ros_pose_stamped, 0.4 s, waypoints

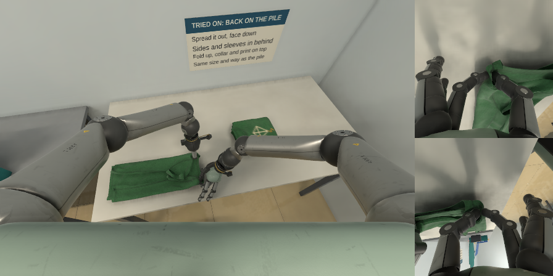R 380 28 48, -18 54 -82, -98 -20 9, 0, tips 0 -15 145, 23 78 145, 0 2 147, -23 78 145. L 546 72 47, 1 1 -100, -98 -21 -1, 0, tips 0 21 144, 23 -78 145, 0 4 143, -23 -78 145. Base. Head 0 57. Camera 127 -1 846, 54 0 -84, 0 -100 0
right_pose: {position: {x: 0.3801, y: 0.0277, z: 0.0475}, orientation: {x: -0.733, y: 0.613, z: 0.254, w: 0.154}}
right_gripper: {position: 0.0000}
right_thumb: {thumb_x: 0.0000, thumb_y: -0.0152, thumb_z: 0.1450}
right_index: {index_x: 0.0230, index_y: 0.0776, index_z: 0.1450}
right_middle: {middle_x: 0.0000, middle_y: 0.0020, middle_z: 0.1466}
right_ring: {ring_x: -0.0230, ring_y: 0.0780, ring_z: 0.1447}
left_pose: {position: {x: 0.5457, y: 0.0723, z: 0.0475}, orientation: {x: -0.778, y: 0.628, z: 0.000, w: 0.008}}
left_gripper: {position: 0.0000}
left_thumb: {thumb_x: 0.0000, thumb_y: 0.0211, thumb_z: 0.1438}
left_index: {index_x: 0.0230, index_y: -0.0779, index_z: 0.1454}
left_middle: {middle_x: 0.0000, middle_y: 0.0035, middle_z: 0.1435}
left_ring: {ring_x: -0.0230, ring_y: -0.0781, ring_z: 0.1447}
base: {forward: 0.0000, left: 0.0000, turn_left: 0.000}
head: {pan: -0.001, tilt: 1.000}

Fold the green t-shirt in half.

right_pose: {position: {x: 0.3775, y: 0.0341, z: 0.0834}, orientation: {x: -0.759, y: 0.617, z: 0.182, w: 0.099}}
right_thumb: {thumb_x: 0.0000, thumb_y: 0.0128, thumb_z: 0.1299}
right_index: {index_x: 0.0230, index_y: 0.0779, index_z: 0.1456}
right_middle: {middle_x: 0.0000, middle_y: -0.0350, middle_z: 0.1176}
right_ring: {ring_x: -0.0230, ring_y: 0.0776, ring_z: 0.1449}
left_pose: {position: {x: 0.5450, y: 0.0791, z: 0.0855}, orientation: {x: -0.782, y: 0.615, z: -0.083, w: -0.057}}
left_thumb: {thumb_x: 0.0000, thumb_y: -0.0054, thumb_z: 0.1315}
left_index: {index_x: 0.0230, index_y: -0.0778, index_z: 0.1454}
left_middle: {middle_x: 0.0000, middle_y: 0.0356, middle_z: 0.1174}
left_ring: {ring_x: -0.0230, ring_y: -0.0777, ring_z: 0.1449}
base: {forward: -0.0001, left: -0.0001, turn_left: 0.000}
